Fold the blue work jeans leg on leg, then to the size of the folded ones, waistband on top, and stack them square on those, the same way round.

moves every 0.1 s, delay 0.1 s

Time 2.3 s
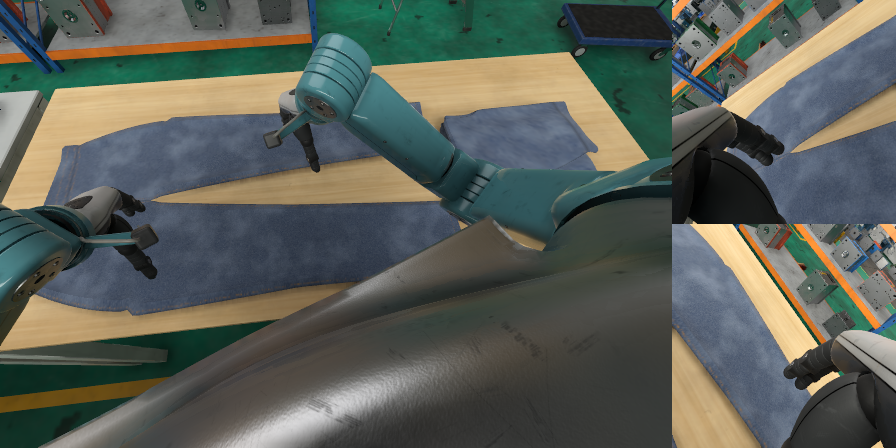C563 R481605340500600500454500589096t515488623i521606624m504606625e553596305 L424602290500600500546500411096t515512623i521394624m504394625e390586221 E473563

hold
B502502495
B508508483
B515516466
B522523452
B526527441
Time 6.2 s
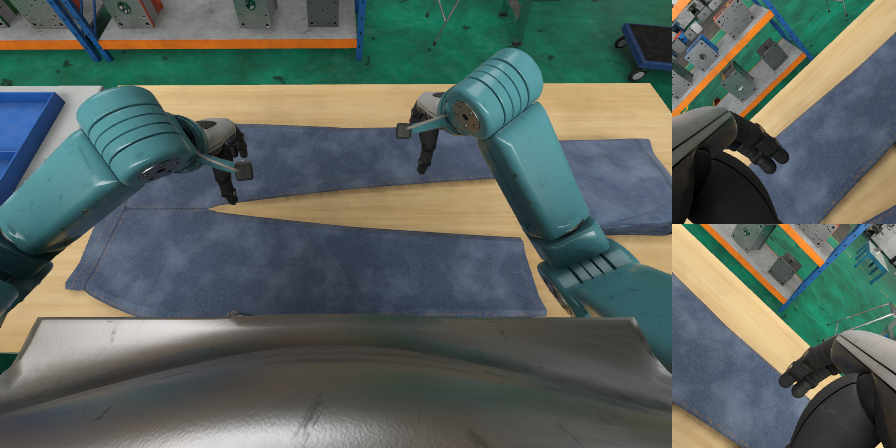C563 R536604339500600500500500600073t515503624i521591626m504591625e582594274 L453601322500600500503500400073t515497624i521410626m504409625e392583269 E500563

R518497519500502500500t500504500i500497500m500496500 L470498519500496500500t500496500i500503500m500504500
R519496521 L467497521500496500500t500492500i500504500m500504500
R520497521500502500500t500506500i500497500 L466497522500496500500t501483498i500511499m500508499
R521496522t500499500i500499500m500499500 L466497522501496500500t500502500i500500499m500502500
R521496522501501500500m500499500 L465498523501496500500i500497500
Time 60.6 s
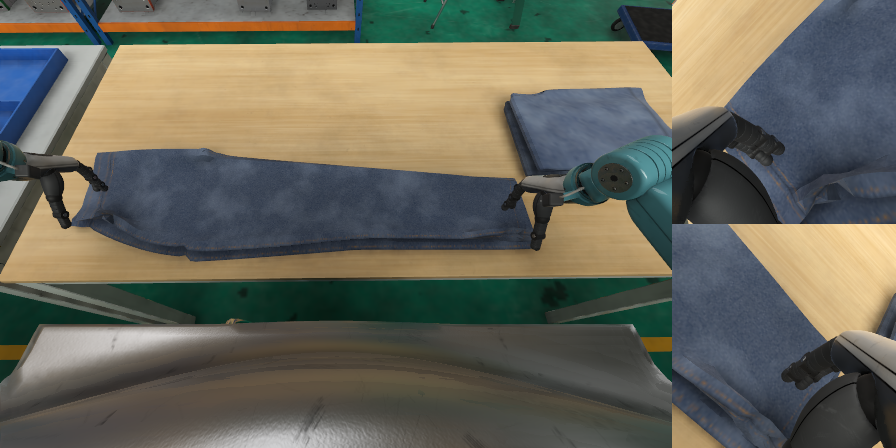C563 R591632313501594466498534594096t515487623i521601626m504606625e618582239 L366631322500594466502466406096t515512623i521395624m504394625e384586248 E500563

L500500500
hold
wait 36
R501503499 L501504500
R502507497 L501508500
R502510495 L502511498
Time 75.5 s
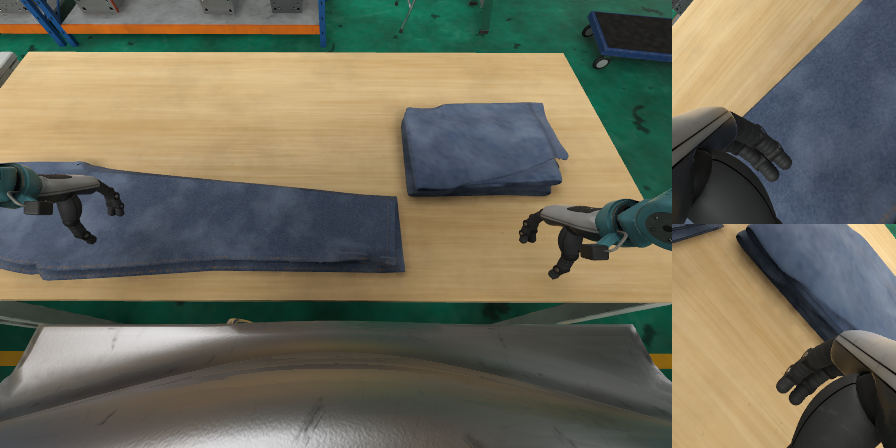C563 R591627295505595470484530594060t515507624i521582625m504582625e625570222 L389626309496595470487469406056t515487624i521416625m504416625e386590233 E500563

R488500500502490502500t500504500i500497500m500497500 L546499514503512498500t500498500i500504500m500505500
R486500500503489501500t500503500 L548499513503512498500t500496500i500507500m500505500
R485500500503489501500t500502500i500497500m500498500 L548499513503512498500t501487498i500513499m500509499
R485500501503489502500t500501500i500499500m500499500 L548499513503513498500t500504500i500501500m500502500e516510519
R484501501503489502500t500503500i500498500m500499500 L548499512503513498500i500497500e518510519
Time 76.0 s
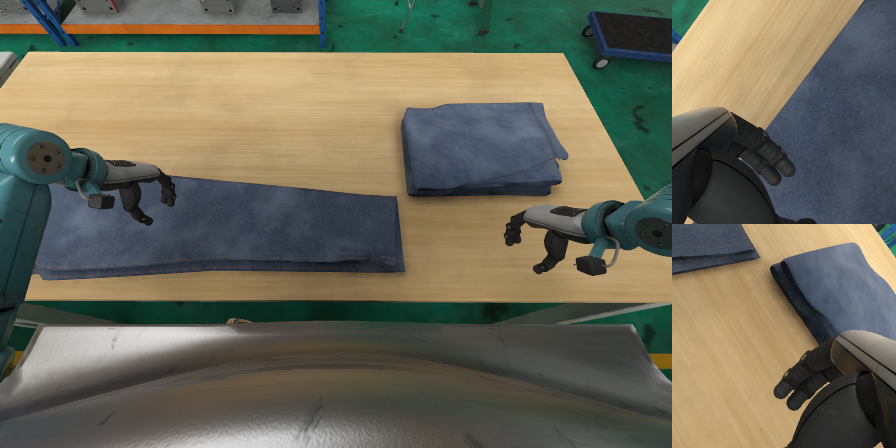C563 R584627295507597476465525590050t515514624i521578625m504579625e625570223 L414626317492597476465475410036t516475624i521426625m504422625e392595242 E500563

R484501501503489501500t500501500i500501500m500501500 L547499511503512498500e518509519
R483500501503489501500 L547499510503512498500e518507519
R482500501503489502500 L546500510503513498500e519506519
R482501501503489502500 L546500509503513498500e520506519
R482501501503489501500 L546500508503513498500e521505518
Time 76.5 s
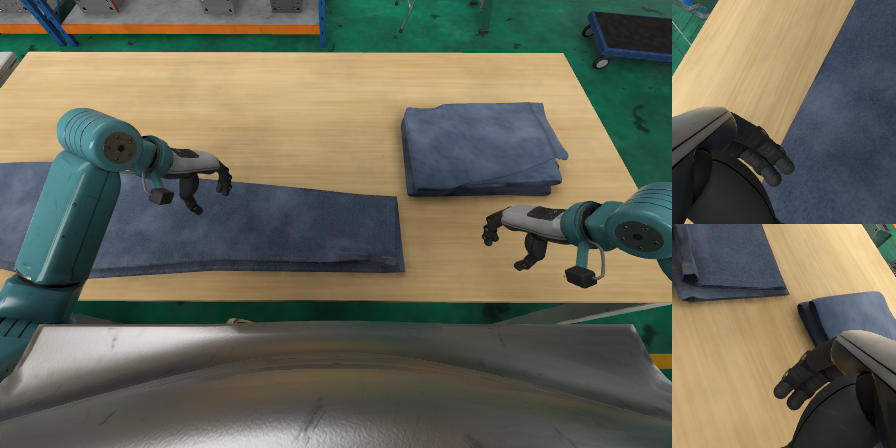C563 R574627296510598483446519582050t515515625i521579625m504580625e624572226 L439625323490598483444480420050t515486624i521421625m504421625e402599252 E500563

R481501501502489501500 L546500507503512498500
R480501501502489502500 L545500506503512499500
R480501501503489502500 L545500505503513499500
R480500501503488502500 L545499504502513498500
R480501501502487502500 L544500503502513497500
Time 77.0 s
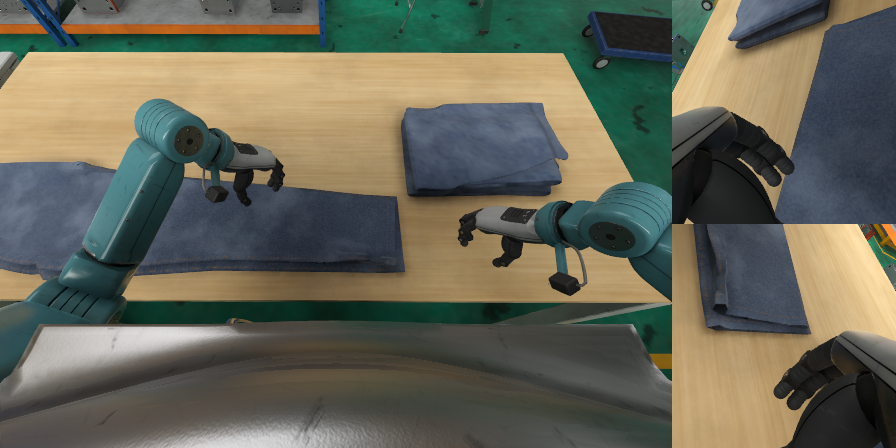C563 R564628297510599490430514570050t515515625i521579625m504580625e622576230 L464626327489599490426485434050t515486624i521421625m504421625e414600262 E500563

R479502502501485503500 L543501503502514497500
R477502502501484503500 L543502503501515497500
R476502502501483503500 L544503503501515496500
R475503503501483503500 L543504503501515496500e519494517
R474503503501484503500 L542504503501515497500e512489522
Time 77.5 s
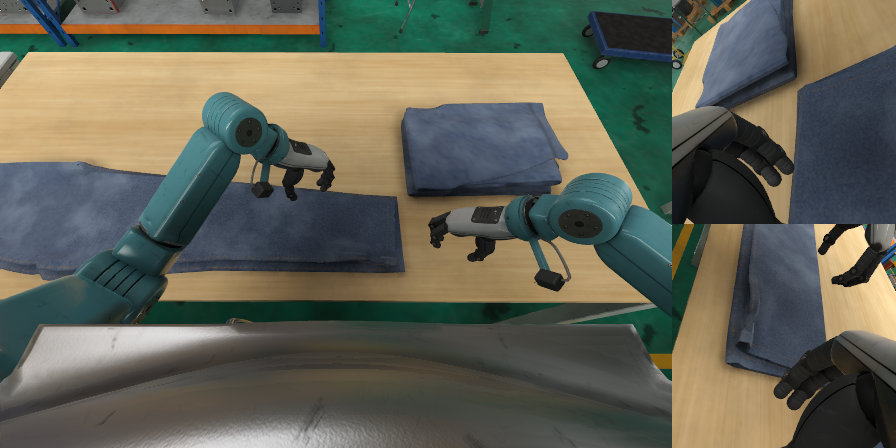C563 R551629298508600495412509546050t515515625i521579625m504580625e617582239 L488627329493600495410491457050t515486624i521421625m504421625e426599271 E500563

R473504504501484503500 L542505502502514497500e513487522
R472504504501484503500 L541507502501514497500
R472504504502484503500 L539507502501514496500
R474504503501485503500 L536506501501513496500
R476503503501487503500 L533505500501511497500
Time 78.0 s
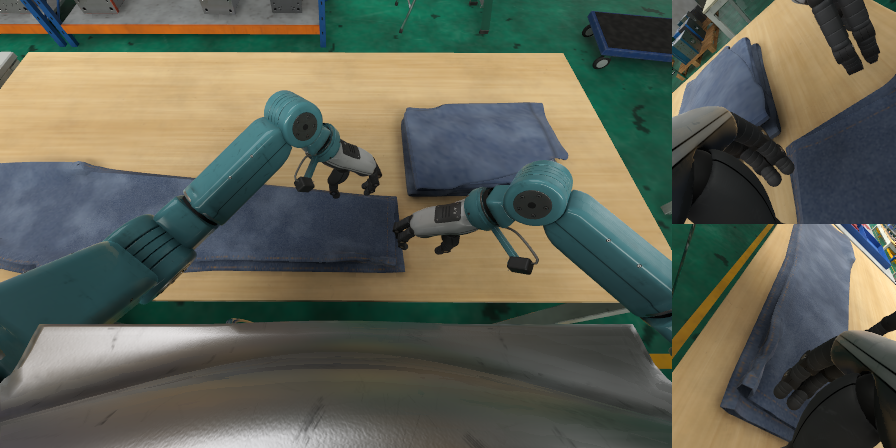C563 R536631300504600499402504518050t515515625i521579625m504580625e608590249 L509630330497600498402496482050t515486624i521421625m504421625e437593280 E500563

R479503503501489502500 L529505501501510498500
R482503503501491502500 L524505500501509498500
R485502503500492502500 L519503500501507498500e513492507
R488502502500494501500 L515503500501505499500e507492508
R491502501500495501500 L511502501501504499500e505493507
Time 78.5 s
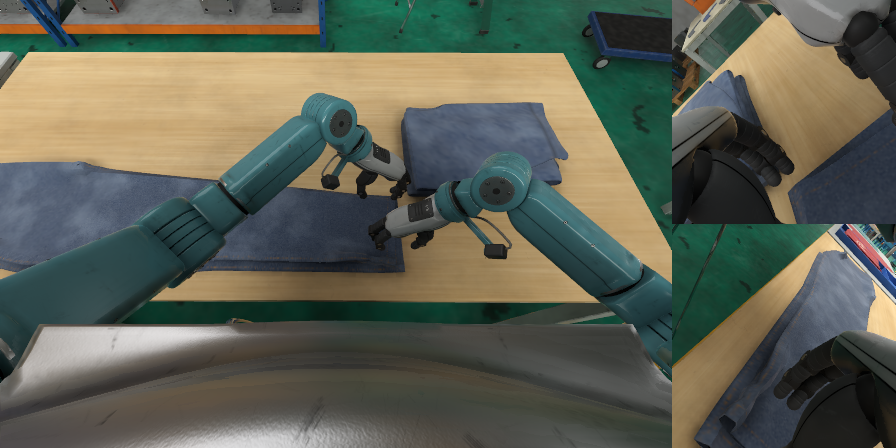C563 R527633301501600500400501501050t515515625i521579625m504580625e601593255 L522632330499600500400499497050t515486624i521421625m504421625e446588284 E500563

R495500501 L506501500
L502500500
hold
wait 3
R500500499
L499500499
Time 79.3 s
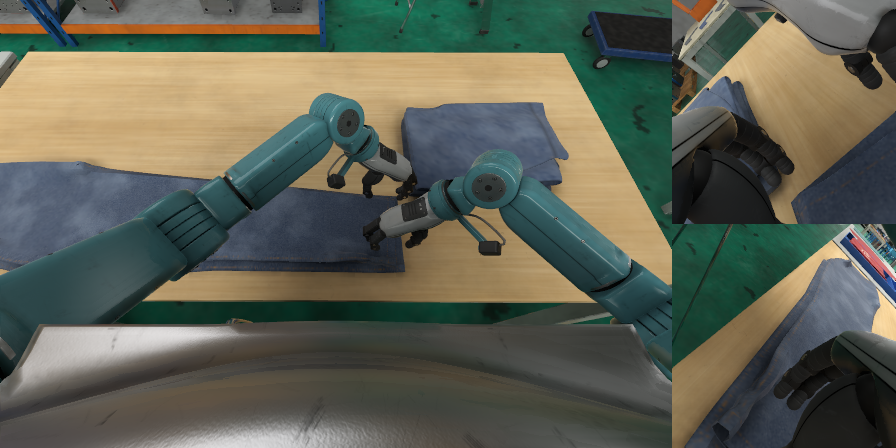C563 R525633301500600500400500499050t515515625i521579625m504580625e600594256 L523633330500600500400500499050t515486624i521421625m504421625e447588285 E500563

hold
hold
hold
R501502500 L502502500
R502504500500500501500 L503503500e501496503
R503505500 L505505500e502494505
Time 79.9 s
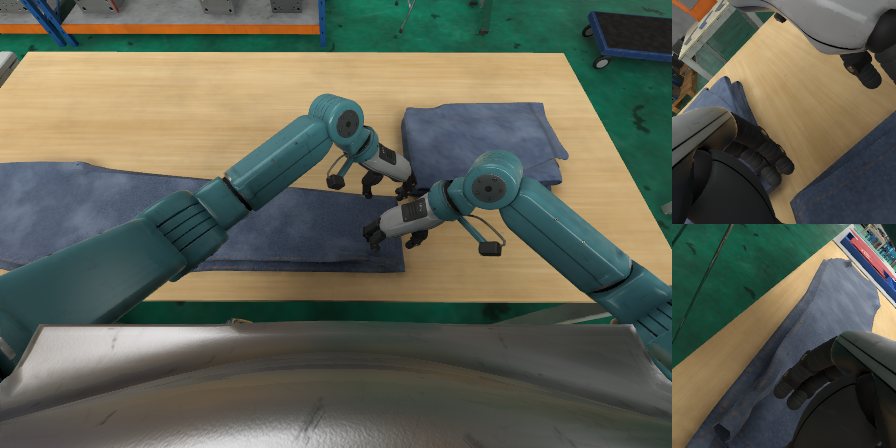C563 R526633301500600500400500499050t515515625i521579625m504580625e601593256 L524633330500600500400500499050t515486624i521421625m504421625e447587285 E500563

R504506500500500502500 L506506501e503495504
R504509501500500503500 L507509500500500501500e506496503
R505511501501500503500 L507510500e507496503
R505512500501500503500 L506512500e507497503
R503513500500500503500 L504513501e506497502
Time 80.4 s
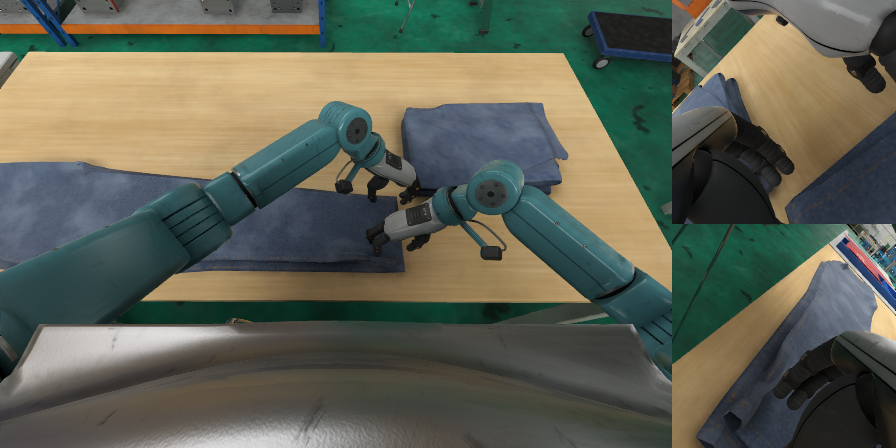C563 R528638302495600500400495499050t515515625i521579625m504580625e602594252 L527638330499600500400499499050t515486624i521421625m504421625e450585287 E500563

R502513500 L503513501500500500500e505498501
R500512500 L502512500e504498501
R500511500 L501511499e502499501
R500509500 L500509500e502498501
R500507500 L500508500e501498501
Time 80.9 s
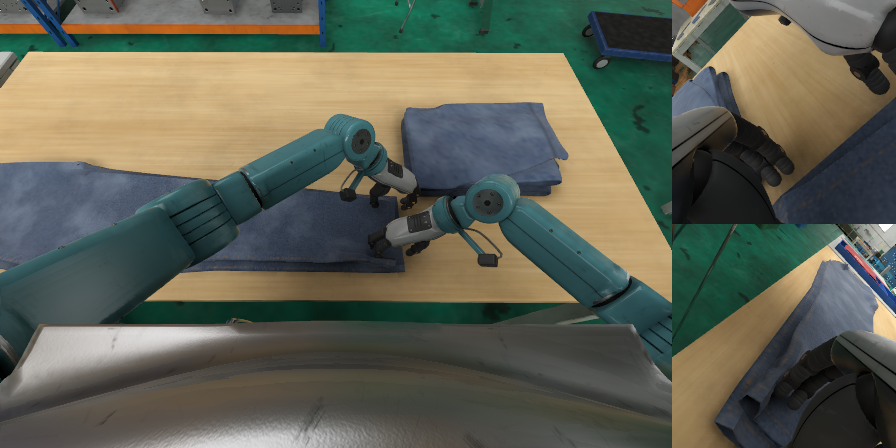C563 R528644302493600500400493499050t515515625i521579625m504580625e601595251 L528644330499600500400499499050t515486624i521421625m504421625e452584288 E500563

R500505500 L500505501e501498502
hold
L499503500
hold
hold
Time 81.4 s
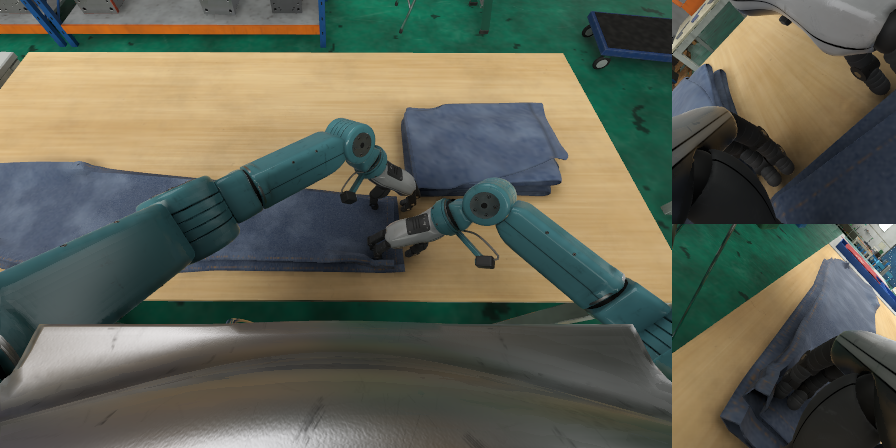C563 R528646302493600500400493499050t515515624i521579625m504580625e601595251 L528646331498600500400498499050t515486624i521421625m504421625e452583288 E500563

R500502500t500505500i500495500m500495500 L498503500t500494500i500505500m500505500
R499502500 L497503500e496499502
R498502500i500495500m500495500 L497502500i500505500m500505500e495498503
R498502500t500505500i500495500m500495500 L497502500t500495500i500505500m500505500e495498503
R498502500i500495500m500495500 L497503500i500505500m500505500e495499503
R498502500t500505500i500495500m500495500 L497503500t500496500i500505500m500505500e495499502
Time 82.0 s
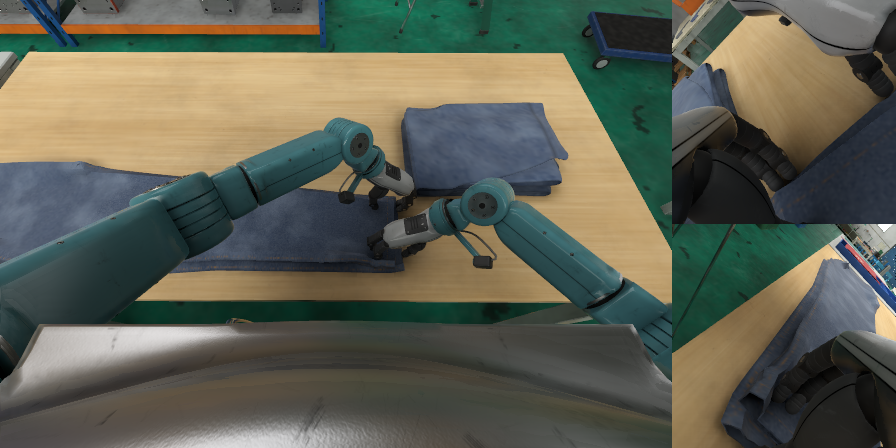C563 R527646302493600500400493499038t515520625i521573625m504573625e600596251 L527646331498600500400498499038t516481624i521429625m504429625e450582290 E500563

R498502500t500505500i500495500m500495500 L497502500t499496500i500505500m500505500e495499502
R499502500t500505500i500494500m500495500 L496503500t499495500i500505500m500505500e496498502
R499502500t500505500i500494500m500495500 L496503500i500505500m500506500e496498502
R499502500t500506500i500494500m500495500 Lt500495500i500505500m500506500e496498502
R499502500t500506500i500493500m500494500 L497503500t500495500i500505500m500506500
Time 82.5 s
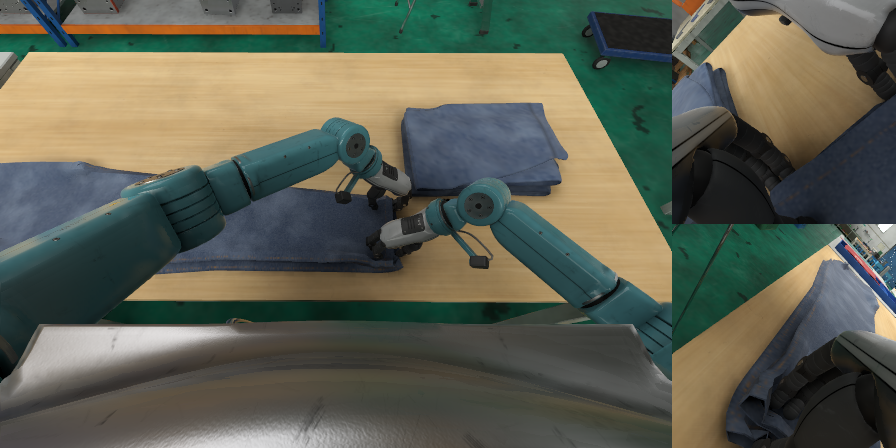C563 R526646302493600500400493499027t515525625i521566626m504567626e599596252 L526646331499600500400499499026t515477624i521436626m504436626e448580291 E500563

R498503500t500507500i500493500m500494500 L496503500t500495500i500505500m500506500
R498503500t500507499i500492499m500494499 L496503500t499495500i500506500m500506500
R499503500t501507499i500491499m500494499 L497503500t499495500i500506500m500506499
R499503500t501507499i500492499m500494499 L497503500t499494500i500506500m500507499
R499503499i500497499m500495500 L496503500t499494500i500507500m500506500e496499502
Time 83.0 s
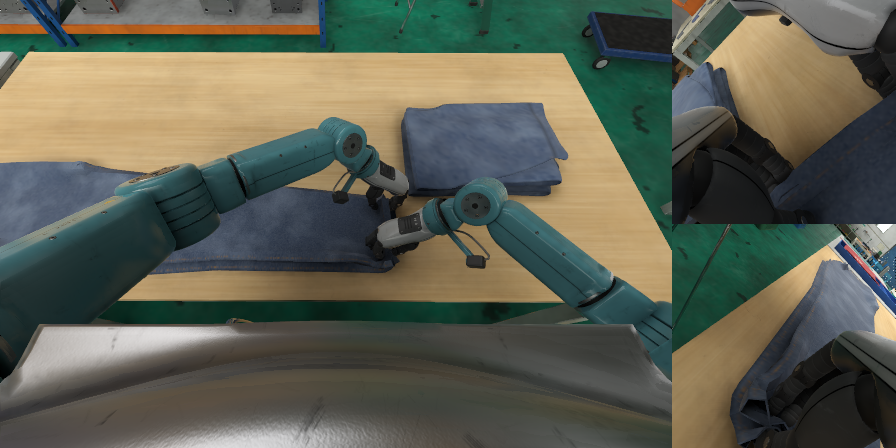C563 R524645302492600500400492499011t514533625i521558626m504559625e598597252 L525645331499600500400499499013t516471625i521444626m504444626e446580292 E500563

R499503499t501505500i500499499m500495500 L496503500t499493499i500507499m500506499
R499503499t501505500m500495500 L496504500t500492499i500508498m500507499
Rt501506500m500495500 Lt500496499i500504499m500503499
Rt501507499m500494500 Lt500488497i499508497m500505497
Rt501508499m501499499 Lt501480494i498513495m501508496
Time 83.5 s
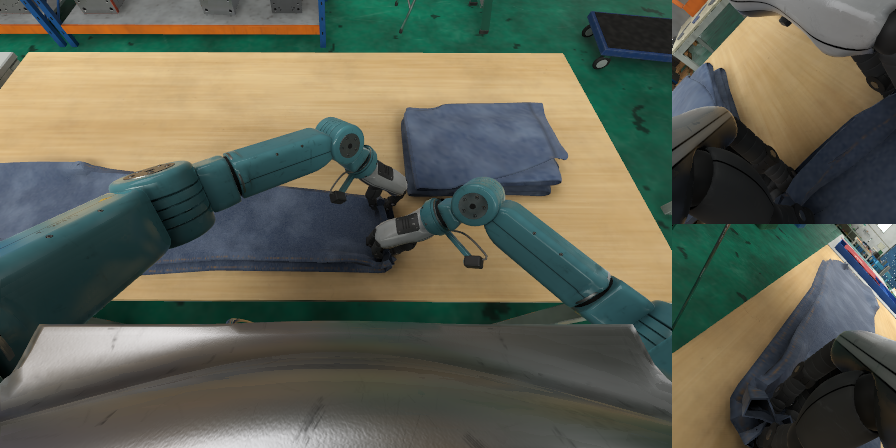C563 R523645302493600501400493499005t514536625i521558625m503555626e598597252 L524645331499600500400499499006t516469625i521449626m504447626e445580292 E500563

Rt501507498i500498499m501497498 Lt502475491i498516493m501510495
Rt502515495i500492497m501494497
Rt503521492i499487496m500491497 Li499516493
Rt503523491i499486495m500490496
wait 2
R500499500 L497499500
R499494500 L496494500
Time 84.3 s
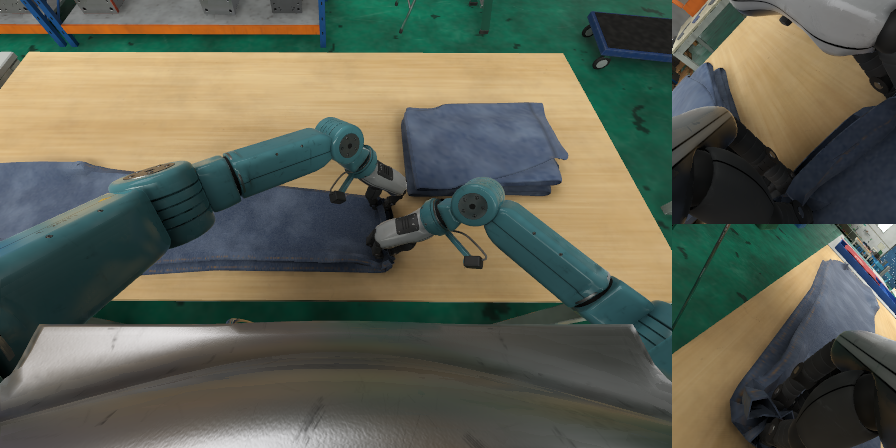C563 R523645302493600500400493499001t514539625i521556625m503554626e598597252 L524645331499600500400499499002t516467625i520450626m504449625e444580292 E500563

R496486500 L495487500
R494480500500500499500 L494480500500500499500
R492475499500500498500 L492475500
R489472500 L490472501500500498500m500506497
R488471500500500498500 L488470501500500497500
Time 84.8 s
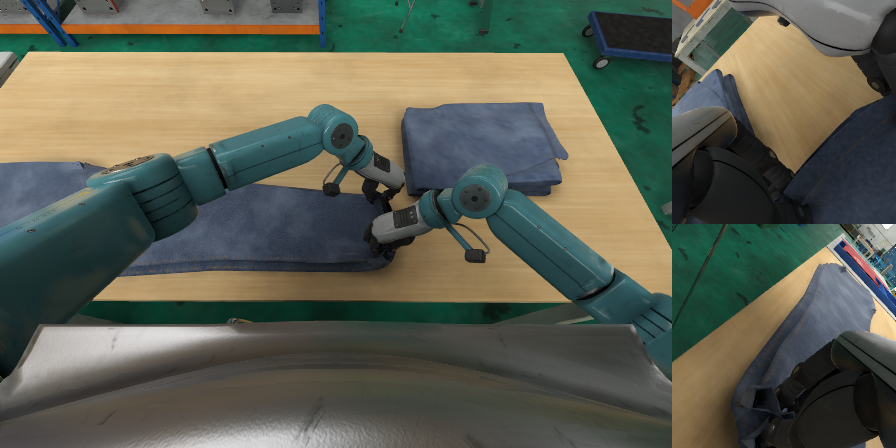C563 R520635301495600501400495499001t514539625i522556625m503554626e597596256 L520635330500600500400500499001t516466625i520450626m504451625e436577294 E500563

R487471500 L486470500499500497500
R485471499499500498500 L485471500499500497500
R484471499499500498500i499487495e485500518 L484471500500500497500m501506497
R484472500500500498500e483500518 L483472500500500497500
R483473500500500498500 L482473500499500496500
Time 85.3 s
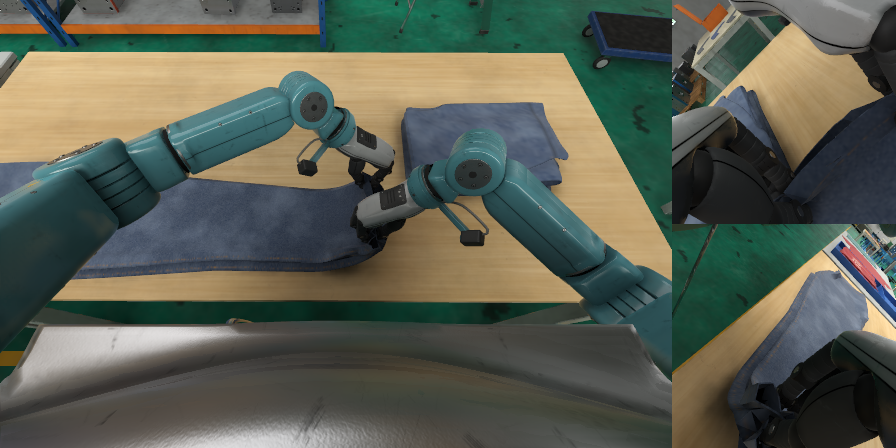C563 R513620301498600500400498499001t514539625i522555625m503554626e590595265 L512620330506600501400506499001t516466624i520450626m504451625e424573295 E500563

R482473500500500498500 L482474500499500497500
R481474500500500498500t503524490 L481474500500500497500e478489500
R480475500500500498500 L480475500500500497500
R479476499500500498500 L479476500500500497500
R478476499499500497500 L478476501500501497500
